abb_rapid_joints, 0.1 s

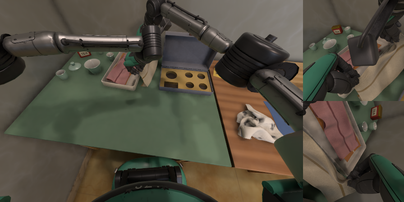R joints 96 9 -74 50 68 -62 -46, 740 -33 104, 40 -36 -84, 30 92 -25, 0, tips 16 42 125, 21 53 126, 4 50 125, -13 47 121, -28 49 109. L joints 107 20 -97 101 53 -99 139, 567 12 103, 27 -18 -95, -61 -79 -2, 0, tips 16 -45 123, 23 -54 127, 5 -41 122, -13 -47 121, -28 -49 109. Torso joints 157. Base. Head -4 44. Camera 181 -6 422, 53 -5 -85, -7 -100 2
T_ROB_R: MoveAbsJ [96.4,9.4,-74.4,49.6,68.5,-62.3,-45.7], vmax, fine, tool0;
T_ROB_R: g_MoveTo 0.0;
T_ROB_R: Set_thumb [15.5,42.3,124.9];
T_ROB_R: Set_index [21.3,53.2,126.5];
T_ROB_R: Set_middle [3.9,49.8,124.7];
T_ROB_R: Set_ring [-12.8,46.9,121.2];
T_ROB_R: Set_little [-28.0,48.5,109.3];
T_ROB_L: MoveAbsJ [106.8,19.6,-97.0,101.5,52.6,-99.2,139.2], vmax, fine, tool0;
T_ROB_L: g_MoveTo 0.0;
T_ROB_L: Set_thumb [16.2,-44.9,123.3];
T_ROB_L: Set_index [22.6,-53.8,126.7];
T_ROB_L: Set_middle [5.5,-41.0,121.8];
T_ROB_L: Set_ring [-12.6,-46.7,121.4];
T_ROB_L: Set_little [-27.6,-48.9,109.3];
Set_torso [157.4];
Set_base [0.0,0.0,0.0];
Set_head [-3.9,44.0];

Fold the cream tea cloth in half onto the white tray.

T_ROB_R: MoveAbsJ [94.8,8.6,-74.1,49.1,67.9,-59.2,-45.4], vmax, fine, tool0;
T_ROB_R: Set_thumb [20.8,82.1,101.9];
T_ROB_R: Set_index [19.2,28.2,114.9];
T_ROB_R: Set_middle [4.7,40.3,119.6];
T_ROB_R: Set_ring [-12.8,46.8,121.2];
T_ROB_R: Set_little [-27.7,49.2,109.3];
T_ROB_L: MoveAbsJ [105.3,23.7,-96.7,103.1,52.1,-96.1,138.6], vmax, fine, tool0;
T_ROB_L: Set_thumb [20.9,-79.1,102.7];
T_ROB_L: Set_index [18.5,-26.9,114.5];
T_ROB_L: Set_middle [4.8,-37.3,119.5];
T_ROB_L: Set_ring [-12.6,-47.5,121.9];
T_ROB_L: Set_little [-27.5,-48.8,109.3];
Set_head [-3.8,44.0];
